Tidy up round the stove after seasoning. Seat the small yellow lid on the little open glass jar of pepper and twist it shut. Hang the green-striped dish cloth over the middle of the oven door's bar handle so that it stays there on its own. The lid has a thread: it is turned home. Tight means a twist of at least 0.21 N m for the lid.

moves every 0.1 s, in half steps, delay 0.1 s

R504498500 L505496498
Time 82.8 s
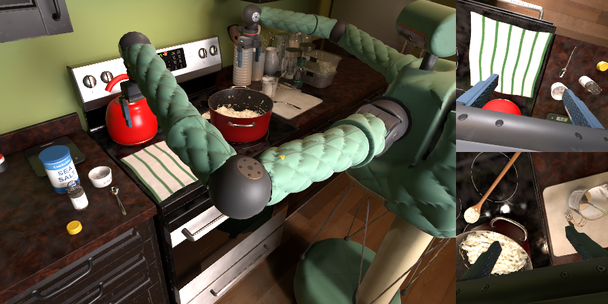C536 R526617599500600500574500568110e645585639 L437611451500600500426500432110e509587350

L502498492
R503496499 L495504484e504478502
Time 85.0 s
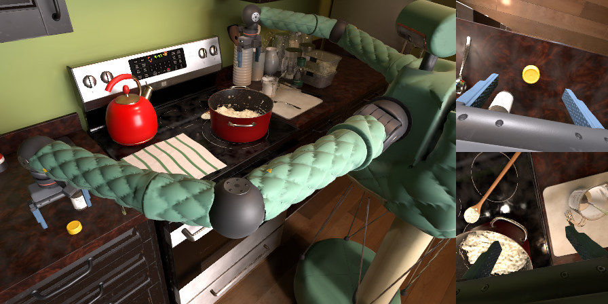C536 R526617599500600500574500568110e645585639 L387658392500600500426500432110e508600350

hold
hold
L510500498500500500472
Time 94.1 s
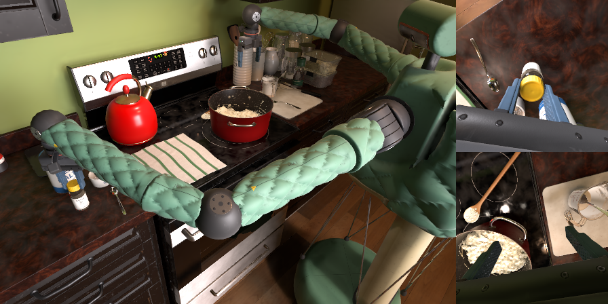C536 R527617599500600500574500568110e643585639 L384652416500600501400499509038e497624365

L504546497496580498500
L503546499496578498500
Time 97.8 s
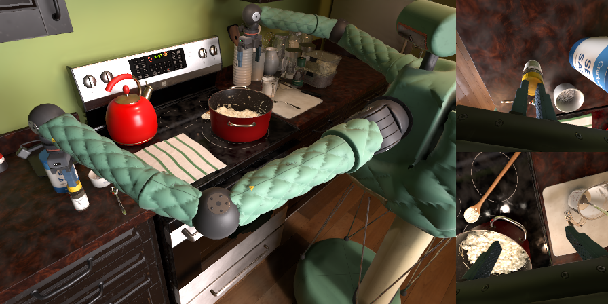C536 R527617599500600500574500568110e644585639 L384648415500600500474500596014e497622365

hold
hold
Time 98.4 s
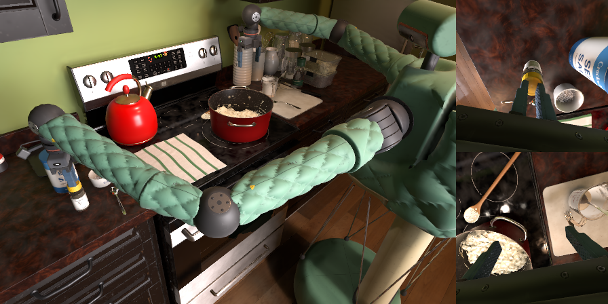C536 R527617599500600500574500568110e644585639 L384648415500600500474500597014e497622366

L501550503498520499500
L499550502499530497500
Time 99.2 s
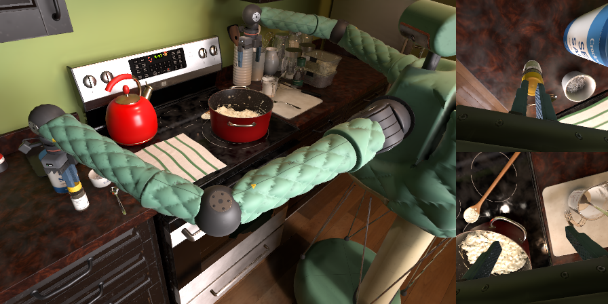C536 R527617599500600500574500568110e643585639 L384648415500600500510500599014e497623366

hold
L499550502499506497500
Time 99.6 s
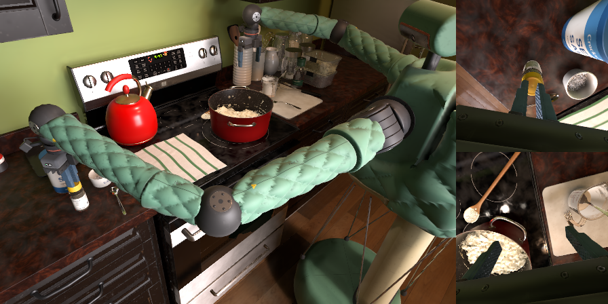C536 R527617599500600500574500568110e643585639 L384648415500600500514500599014e497623366

L501548503
R496498486500498500500 L502528501
R493498471502496501495 L503510499
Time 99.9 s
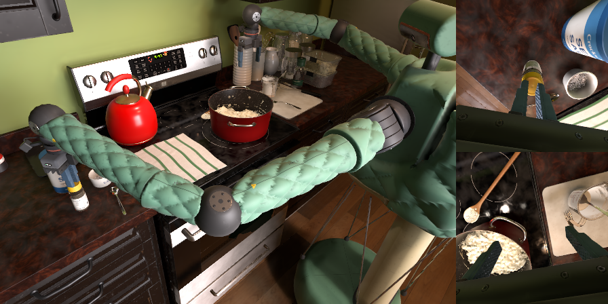C536 R527617599500600500574500568110e643586639 L384648415500600500514500599014e497623366

R489498449501494503500 L505504498498492499500
R486494427502490505490 L507504499500476500500
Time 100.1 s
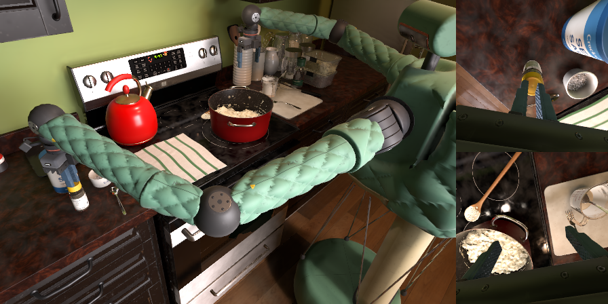C536 R525617595500600501572500569110e641585638 L384648415501600499514500599014e497622366

R486494407502486505500e449498473 L507504499500456500500
R483494391502486505495e439494465 L507506499500440500500
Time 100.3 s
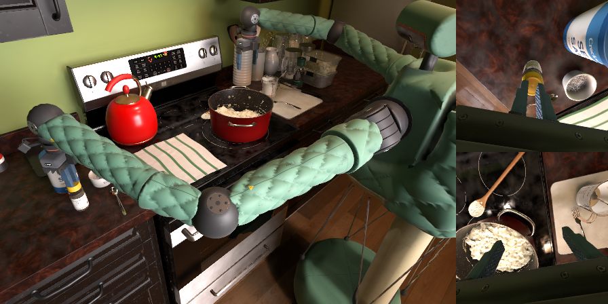C536 R523617587498600501569501572100e637585635 L384648415501600500503500600014e497622366

R478498389502486505500e433496460 L507506499498434499500
R476498388503484506495e430498456 L507504499498434499500
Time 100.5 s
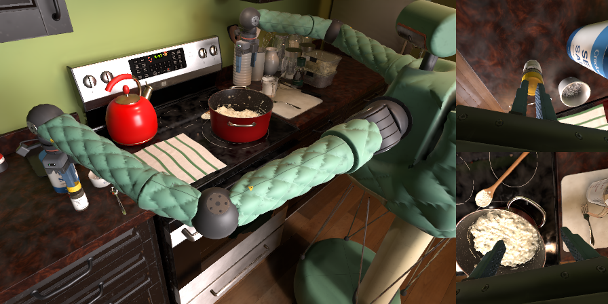C536 R521617575496600502566501575095e631583632 L384648415501600500481500598014e497622365

R476500388503484506500e427496450 L504498500500448500500
R475498389502484505495e428496448 L504490500500466500500
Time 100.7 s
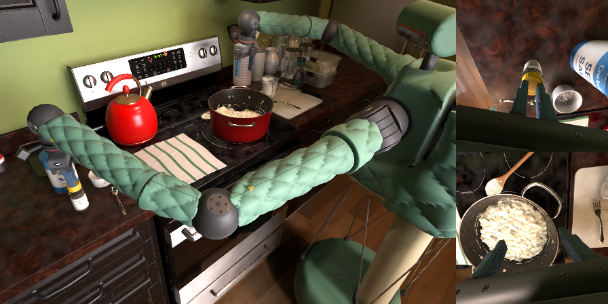C536 R518617563494600503561501579090e625582627 L384648415501600500459501591014e497623366

R476498388502484505500e429500446 L506484501
R477496386502484505495e425500440 L511480501500494500507
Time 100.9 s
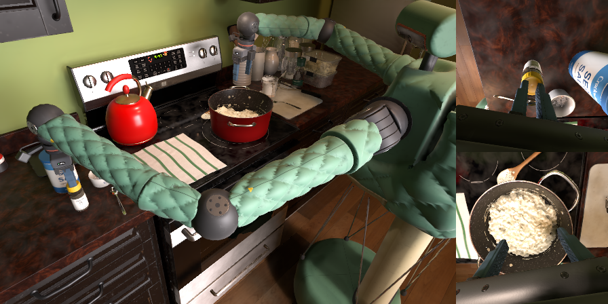C536 R514617552493600503556502583085e618581622 L384647415501600500450501587014e497622366

R478498389502486505500e427500437 L525480504501496498500
R476498388502484505495e427498432 L538478509501496498520
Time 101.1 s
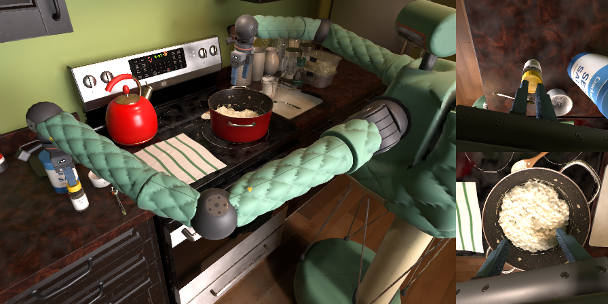C536 R512617540491599504552502586080e612580616 L385646416502600500450501586015e497622365

R478498389502484505500 L554480513502496496500
R476498388502484505496 L570482517505494496515
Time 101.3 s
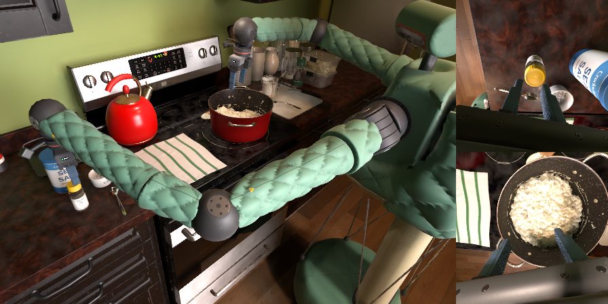C536 R509617528489599504547502588075e605579610 L389644417502600500448501586034e499619361

R475504389503484506500 L585490520506492494500
R474512391503484506496 L593498522506490492507
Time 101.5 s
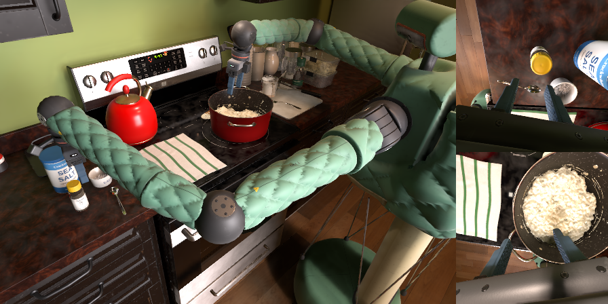C536 R506617516487599504542502591071e599579602 L396642419504600502446501584049e504612354

R473526397502484508500e437512422 L594510523506490492500
R470540403501482507497e443520424 L593514525508490493500e534424461
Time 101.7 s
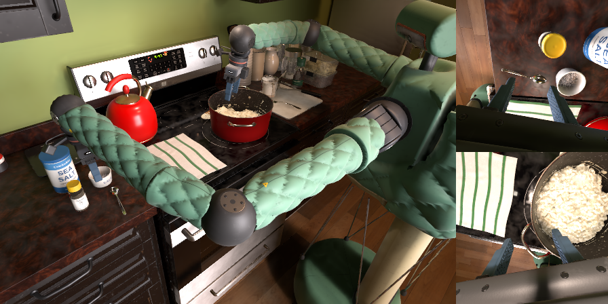C536 R503619505485599505536501593067e593579595 L406643422507600504443501582056e509600348

R469552409502482508500e444528425 L593522525508492493500
R467560412502482508496e446536426 L589528524506492494500
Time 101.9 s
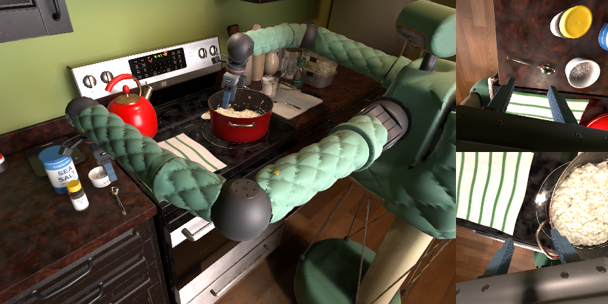C536 R499624495482598504530501595064e588581589 L415645424509599506441500580056e514591344

R467568417503482506500e450542428 L587534523506492494500
R471572426502484505500e456544434 L585534523506494494500
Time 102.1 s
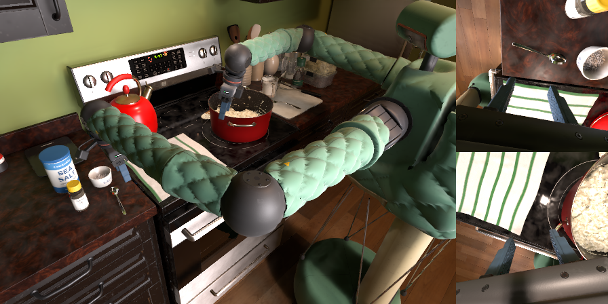C536 R495630486479598504524501597060e584584582 L424649427511599507439501579056e518585342

R475584441502486505500e464550445 L585534523506494494500
R477592458502490505496e470556455 L583532523506494494500
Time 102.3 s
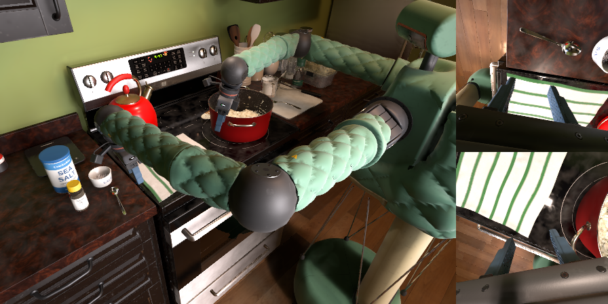C536 R492639478478597504518500598060e580588577 L433653429513599509437501578056e521580340

R482590475501492503500e476556465 L570526521506494494500
R485580485499494502500 L557522517505496496500
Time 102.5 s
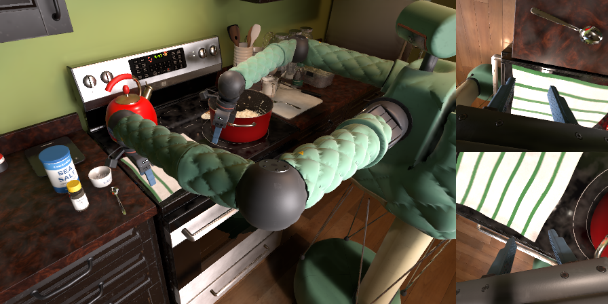C536 R490649474476597504515500599056e578593574 L441657431514598511435501576056e524577338

R490554493 L537514511504496497500
R497534496 L526506507
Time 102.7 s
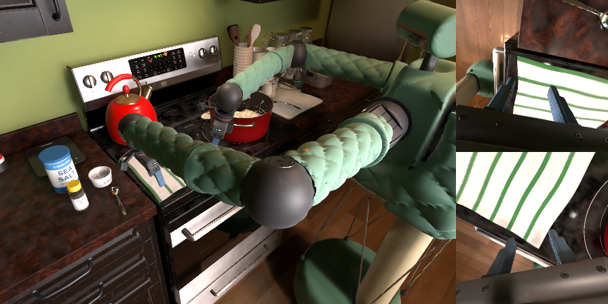C536 R488657473476597503513500599056e577597573 L446659433515598513434501575056e525576338

R500512496
R503502499
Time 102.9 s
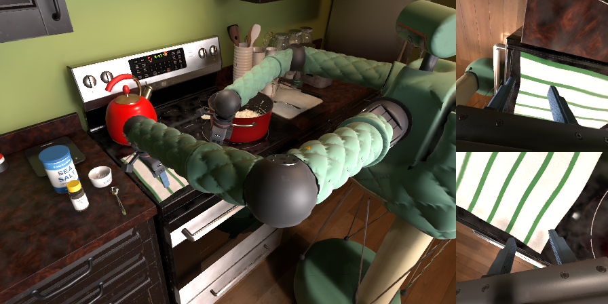C536 R487660473476597503513500599056e577599572 L447660433516598514433500575056e525575337

hold
L503498499
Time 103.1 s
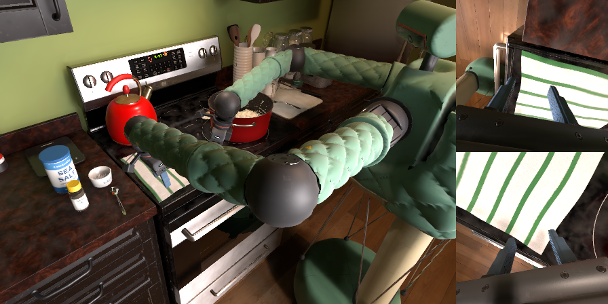C536 R487660473476597503513500599056e577599572 L447660433516598514433500575056e525575337

hold
hold
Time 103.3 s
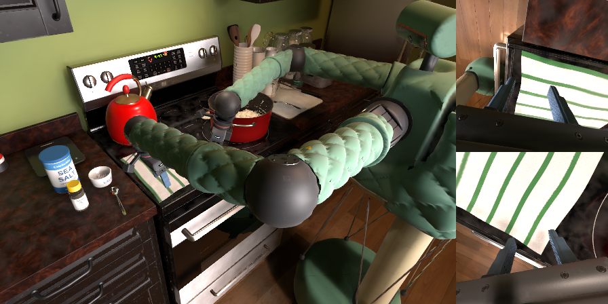C536 R487660473476597503513500599056e577599572 L447660433516598514433500575056e525575337

R504496500
R505494498 L502496501
hold
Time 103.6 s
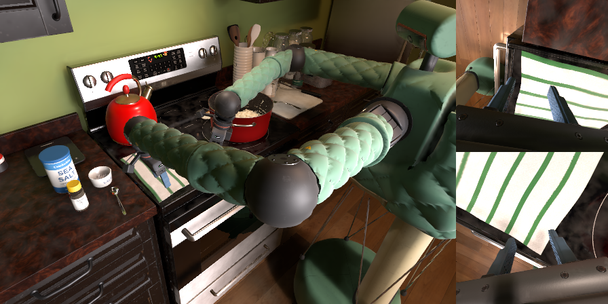C536 R488660473476597503513500599056e577599572 L447660433516598514433500575056e525575337

R504496500 L502498501
hold
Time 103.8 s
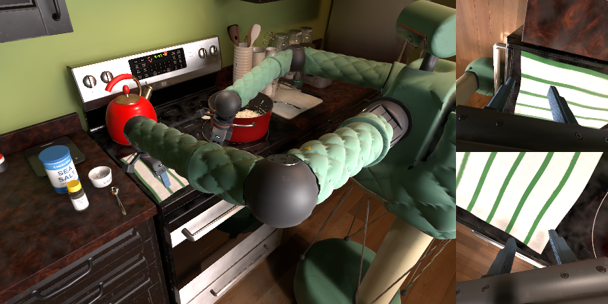C536 R488659473476597503513500599056e577599573 L447660434516598514433500575056e525576337

hold
R504514502502500501494 L504512502500500500493
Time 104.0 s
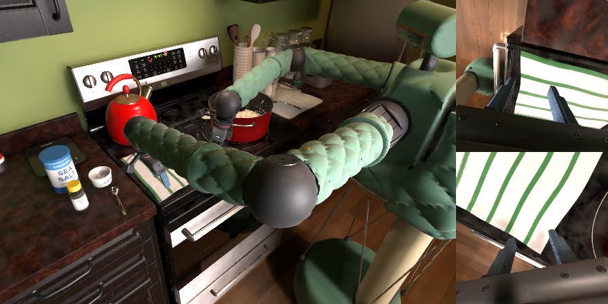C536 R488660473476597503513500599056e577599573 L447660434516598514433500575056e525576337

R504534502501498503488 L505530503499498502488
R504554502 L505550503
